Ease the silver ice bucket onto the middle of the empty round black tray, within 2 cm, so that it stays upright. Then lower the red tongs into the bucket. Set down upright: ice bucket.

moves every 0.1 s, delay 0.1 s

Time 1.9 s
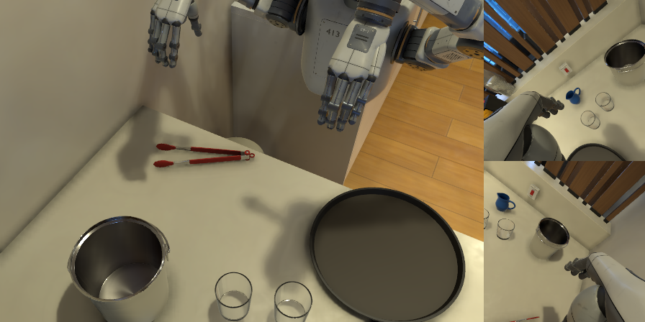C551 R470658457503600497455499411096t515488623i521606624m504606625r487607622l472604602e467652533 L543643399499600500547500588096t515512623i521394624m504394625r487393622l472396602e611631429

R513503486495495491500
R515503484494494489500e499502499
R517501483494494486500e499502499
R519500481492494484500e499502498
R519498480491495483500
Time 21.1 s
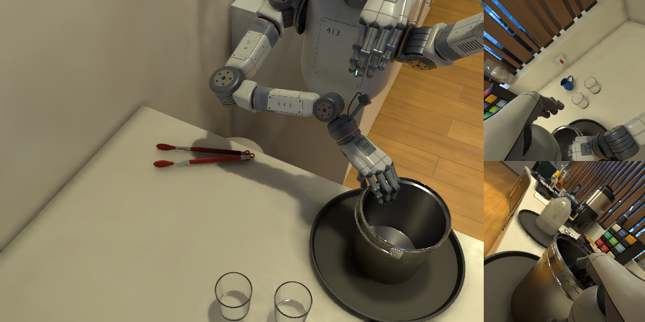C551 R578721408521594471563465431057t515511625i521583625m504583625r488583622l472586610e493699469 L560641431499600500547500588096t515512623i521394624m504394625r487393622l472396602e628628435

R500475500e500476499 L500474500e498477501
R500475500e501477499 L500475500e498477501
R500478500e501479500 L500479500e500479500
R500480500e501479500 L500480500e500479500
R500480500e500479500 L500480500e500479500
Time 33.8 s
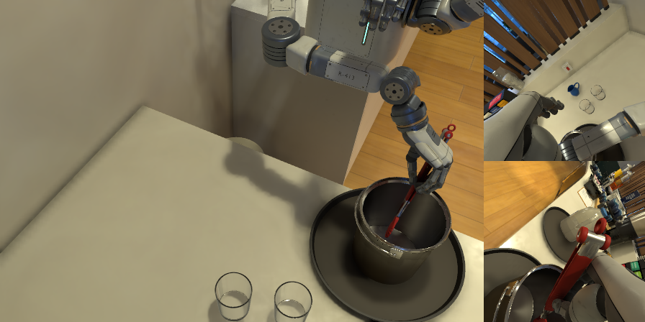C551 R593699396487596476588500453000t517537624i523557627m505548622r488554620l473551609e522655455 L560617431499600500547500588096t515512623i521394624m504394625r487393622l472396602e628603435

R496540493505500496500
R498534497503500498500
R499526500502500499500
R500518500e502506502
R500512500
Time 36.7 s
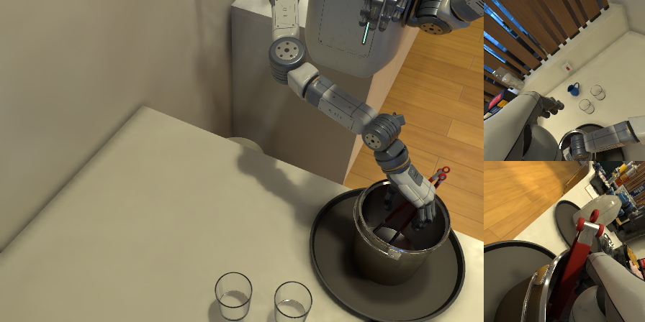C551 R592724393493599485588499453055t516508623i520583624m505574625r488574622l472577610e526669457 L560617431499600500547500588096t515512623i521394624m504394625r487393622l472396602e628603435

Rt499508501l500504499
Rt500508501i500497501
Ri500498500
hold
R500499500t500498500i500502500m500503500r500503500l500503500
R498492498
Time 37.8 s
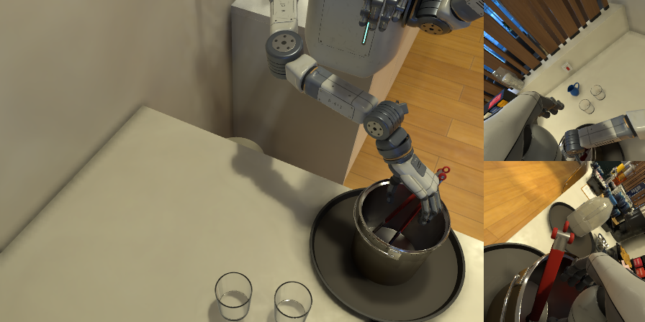C551 R590711391493599485588499453057t515511624i521583626m504583625r488583622l472586609e524663455 L560617431499600500547500588096t515512623i521394624m504394625r487393622l472396602e628603435

R484455493t500483498i500514499m500517500l500511495e492468498
R481455492r500508499l500506497e491468502
R481461493i500504499e494470502
R484466494e497476503
R488475496
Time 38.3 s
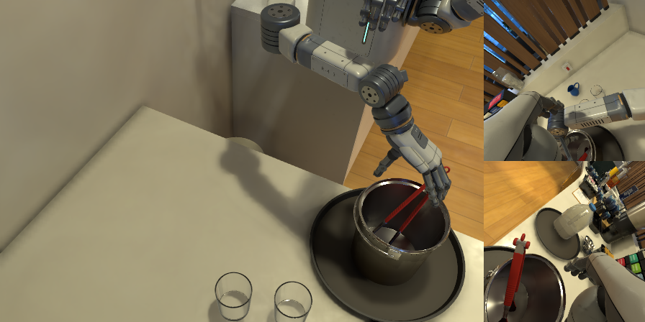C551 R582688388493599485588499453096t515489623i521603625m504605625r488606622l472603603e520645455 L560617431499600500547500588096t515512623i521394624m504394625r487393622l472396602e629603435

R493484497
R496493498
hold
R500500500500501500500
hold
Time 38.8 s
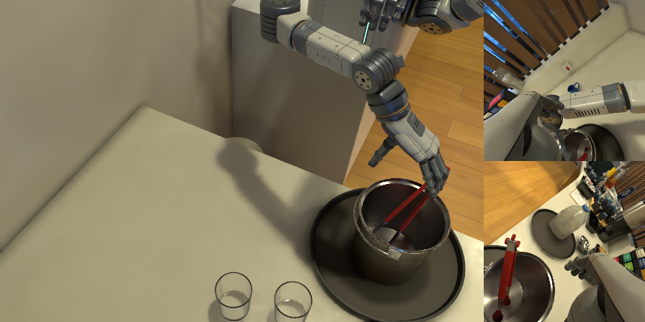C551 R578679386493599485588499453096t515488623i521606624m504606625r488606622l472604602e520641456 L560617431499600500547500588096t515512623i521394624m504394625r487393622l472396602e628603435

hold
hold
hold
hold
hold
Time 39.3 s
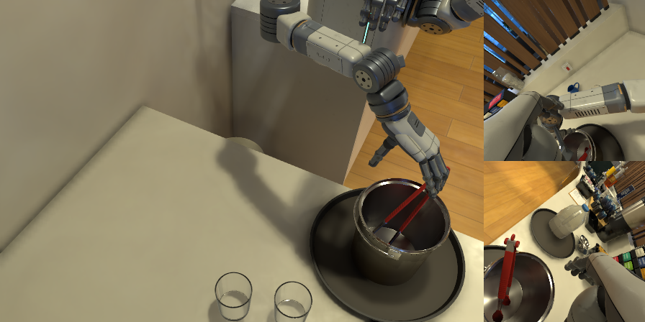C551 R578679386493599485588499452096t515488623i521606624m504606625r488606622l472604602e520641456 L560617431499600500547500588096t515512623i521394624m504394625r487393622l472396602e628603435

hold
hold
hold
hold
hold
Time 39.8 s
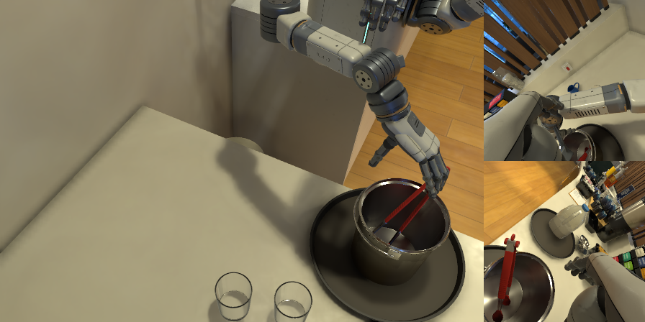C551 R578679386493599485588499452096t515488623i521606624m504606625r488606622l472604602e520641456 L560617431499600500547500588096t515512623i521394624m504394625r487393622l472396602e628603435

done
